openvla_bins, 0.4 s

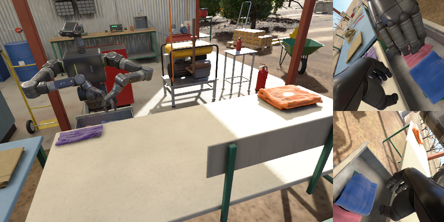R -474 -50 1469, 15 97 20, 96 -19 18, 40, tips 15 20 124, 21 74 125, 4 75 125, -13 74 121, -28 77 109. L -384 -13 1392, 8 93 35, 97 -16 20, 39, tips 15 -20 124, 21 -74 126, 4 -74 125, -12 -75 121, -28 -77 109. Base. Camera 1516, -6 -87 -48

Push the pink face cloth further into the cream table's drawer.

128 128 128 128 128 128 112 169 161 114 131 168 118 128 157 129 127 147 130 126 136 127 128 128 128 128 128 128 105 128 128 128 128 128 128 128 128 128 128 128 128 128 128 128 128 128 128
